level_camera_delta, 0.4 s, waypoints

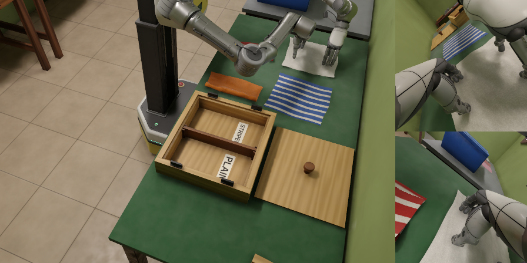R 504 1043 1387, 0 100 1, 36 -1 93, 69, tips 12 8 134, 25 94 135, 6 93 135, -12 94 131. L 650 1042 1330, 0 100 -1, 36 1 93, 68, tips 12 -9 134, 25 -93 135, 6 -93 135, -11 -94 131. Base. Camera 1064, 1 77 63, 100 -1 0

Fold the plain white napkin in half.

R499504500499500500499t500500500i500500500m500499500r500501500 L500504500499500500499t500500500i500500500m500500500r500500500 B501499500
